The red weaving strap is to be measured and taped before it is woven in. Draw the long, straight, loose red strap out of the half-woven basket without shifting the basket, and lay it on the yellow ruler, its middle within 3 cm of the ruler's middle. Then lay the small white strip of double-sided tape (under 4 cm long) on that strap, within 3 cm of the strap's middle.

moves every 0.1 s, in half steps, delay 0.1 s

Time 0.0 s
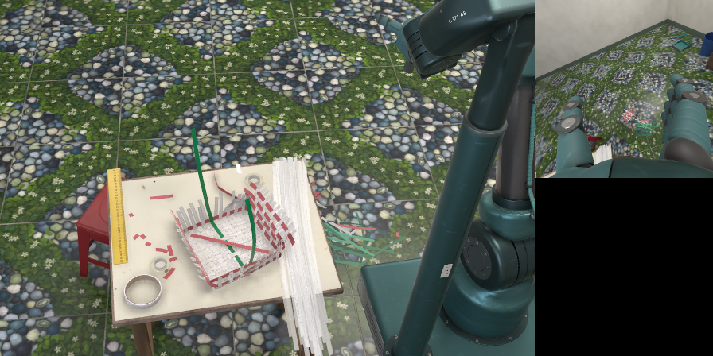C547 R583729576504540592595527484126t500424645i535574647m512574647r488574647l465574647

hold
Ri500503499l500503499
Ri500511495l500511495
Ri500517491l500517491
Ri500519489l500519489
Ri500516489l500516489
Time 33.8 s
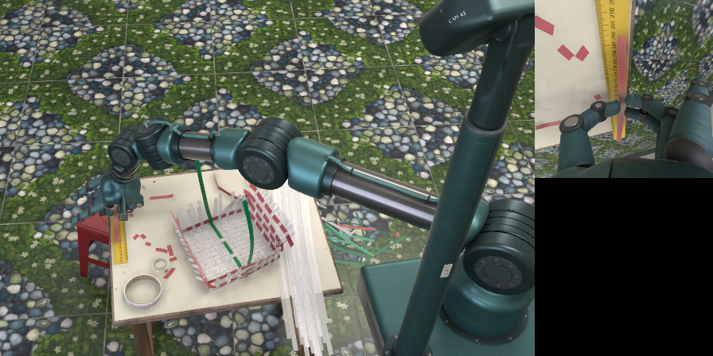C547 R412831527472596508406474478005t500486629i535596635m512509631r488508631l465591638

hold
hold
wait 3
R499508497
R497516497
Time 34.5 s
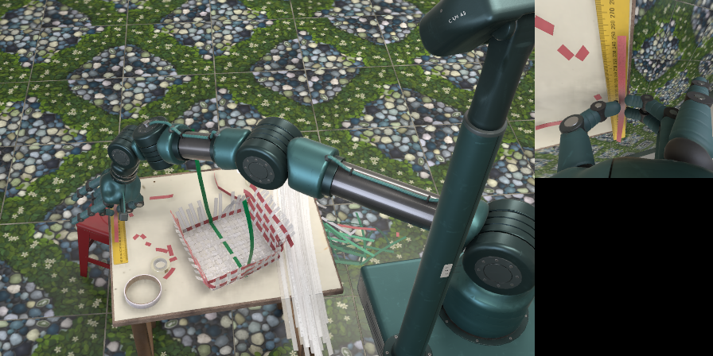C547 R412831527472596508406474478005t500486629i535596635m512509631r488508631l465591638

R498524495
R497524497
R499520497
R498512499
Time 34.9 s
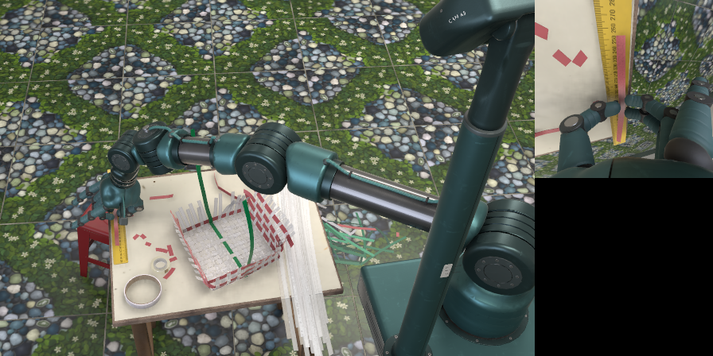C547 R412834526472596508406474478005t500486629i535596635m512509631r488508631l465591638

R500506500t500501498i500501499m500500499r500500499l500503498
Rt500497498i500504496m500505499r500506499l500508494
Rt500495499m500509499r500509499l500511492
Rt500494500m500508500r500509500l500509493
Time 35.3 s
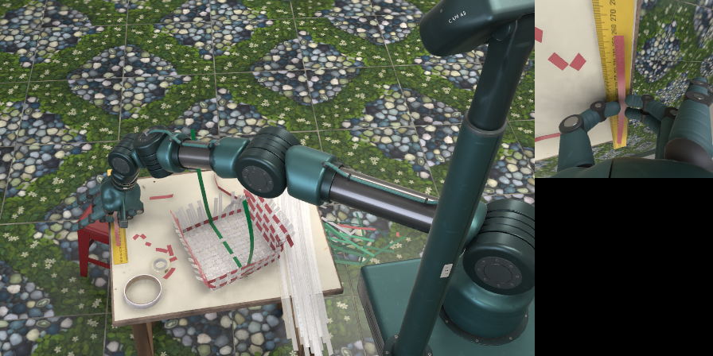C547 R412836526472596508406474478006t500485629i535596635m512510631r488509631l465594636

Ri500504497
hold
Ri500503497
Rt500499500i500504496
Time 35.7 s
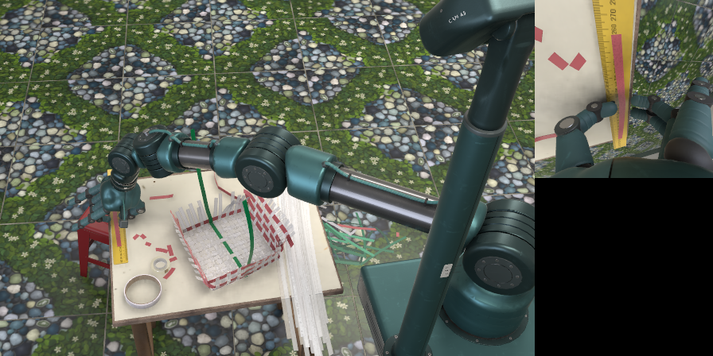C547 R412836526472596508406474478019t500480628i535598633m512517631r488518631l465603629

hold
Ri500505495
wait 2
R500490500t500497500m500503500r500503500
R502478501t500498500m500502500r500502500
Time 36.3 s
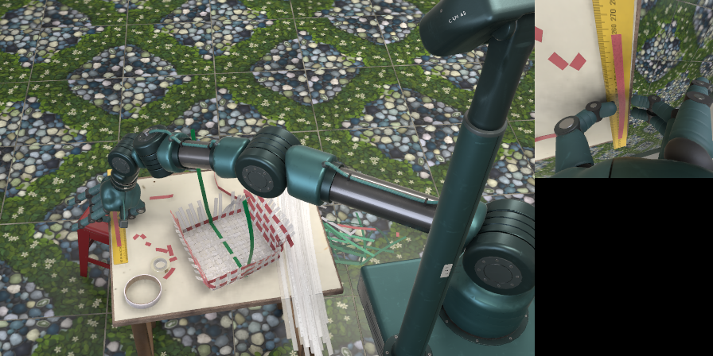C547 R412836526472596508406474478020t500480628i535598634m512518631r488518631l465603629

R505460504t500495500m500505500r500504500
R510450506t500499500m500501500r500501500
R512444513t500496500m500504500r500504500
R512450518t500499501m500501500r500501500
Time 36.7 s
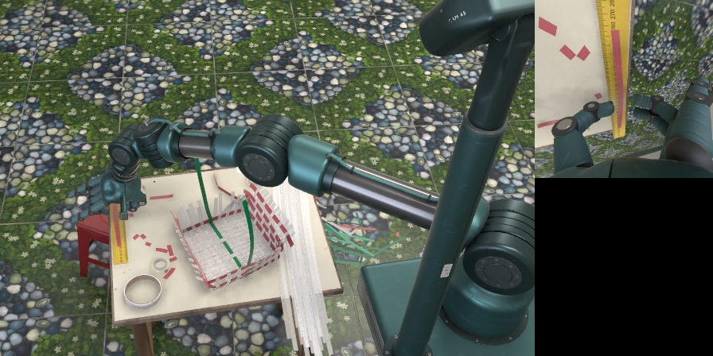C547 R412830527472596508406474478026t500477628i535598633m512521631r488521631l465603629

R508464518t500495501m500504500r500504500
R503478514t500493501m500506500r500506500
R501490509t500490501m500509501r500509501
R500496504t500490502m500509502r500509502
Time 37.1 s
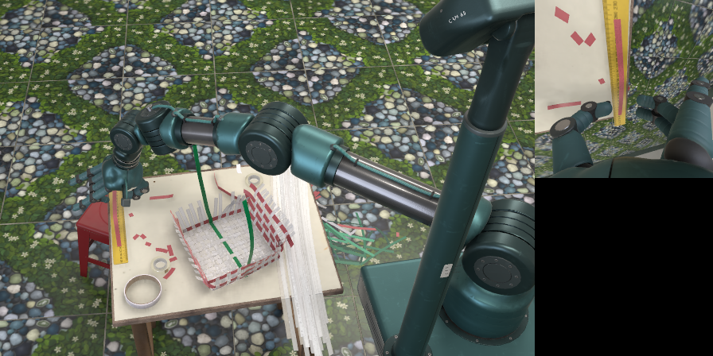C547 R414822530472596508406474478035t500473629i535598633m512526631r488526631l465603629

Rr500506502
Rt500495502
hold
Rt500497503m500502502r500502502
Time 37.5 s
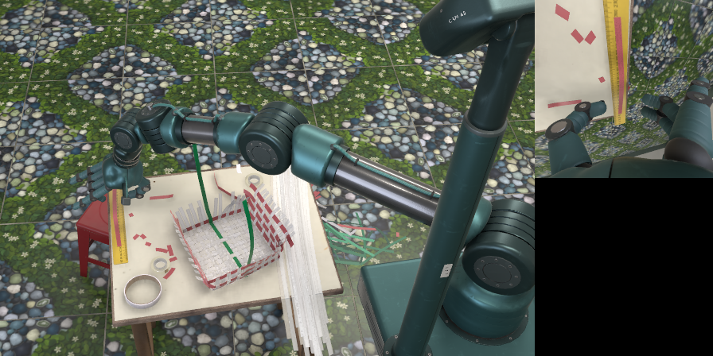C547 R414821530472596508406474478050t500465630i535598633m512533633r488533633l465603629

Rt500489510m500511509r500511509
Rt500475515m500525514r500525514
Rt500469512m500531511r500531511
Rt500473506m500526505r500527505
Rt500481500r500515500
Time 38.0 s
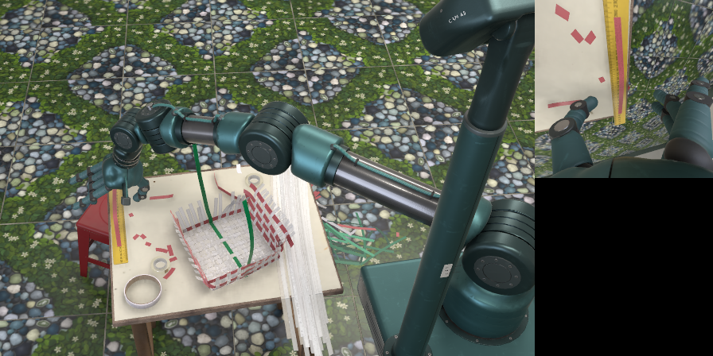C547 R414821530472596508406474478096t500444645i535598633m512558646r488558647l465603629

Rt500489498m500507499r500507499
hold
hold
R509490510496508505500t500503500m500497500r500496500
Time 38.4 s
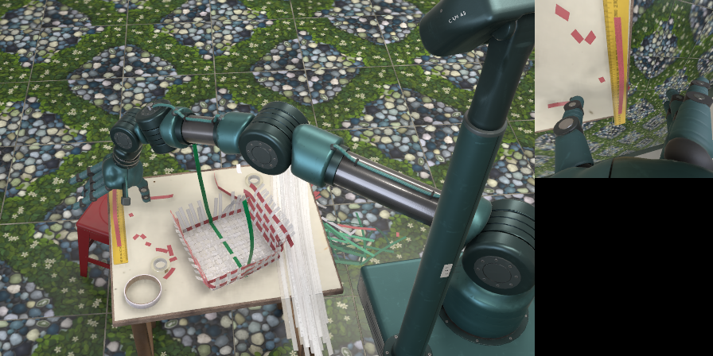C547 R414821530472596508406474478126t500426645i535598633m512573647r488574647l465603629

R519480523491518507500t500507500m500493500r500493500
R531468536487528512500t500510500m500490500r500490500
R537464543483532515500t500511500m500489500r500490500
R540460546483534517500t500509500m500489500r500490500
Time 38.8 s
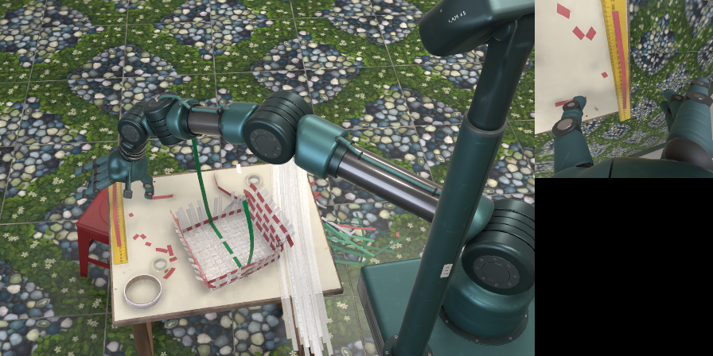C547 R417818534469595507405470488116t500432645i535598633m512566647r488566647l465603629

R542460547483534517500t500507500m500490500r500490500
R542464545483534517500t500506499m500489500r500489500
R544470546481534516500t500506499m500489500r500489500
R545480539479534515500t500507499m500489500r500489500
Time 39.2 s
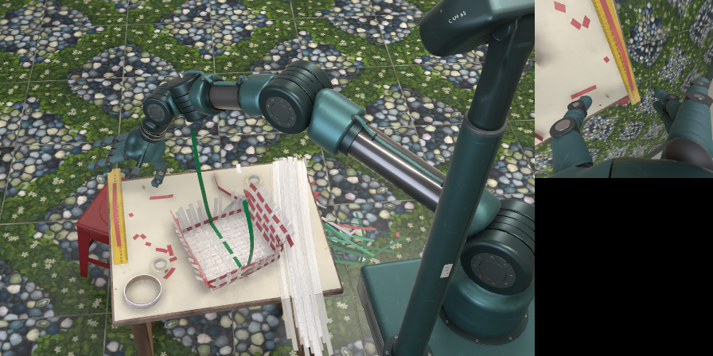C547 R425811543459591504410459514095t500440645i535598633m512553647r488554647l465603629

R546490536477532515500t500508500m500489500r500489500
R547498534475530514500t500509500m500488500r500489500
R549504533473530513500t500510500m500488500r500488500
R550508531473530513500t500510500m500488500r500488500
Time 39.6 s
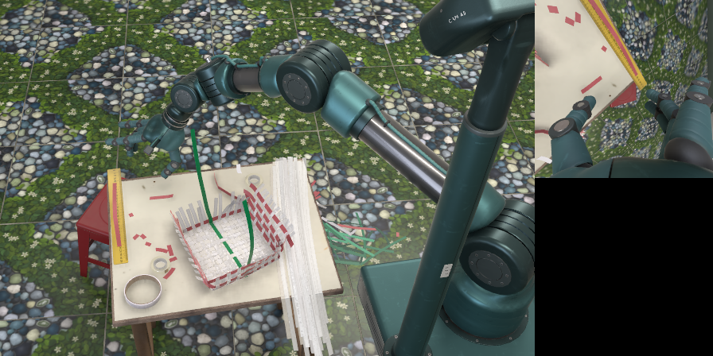C547 R433808550451587501420454539075t500447645i535598633m512540647r488540647l465603629

R550508531473530513500t500510500m500488500r500488500
R550508531473530513500t500510500m500488500r500488500
R550508531473530513500t500510500m500489500r500488500
R550508531473530513500t500511500m500495500r500494500
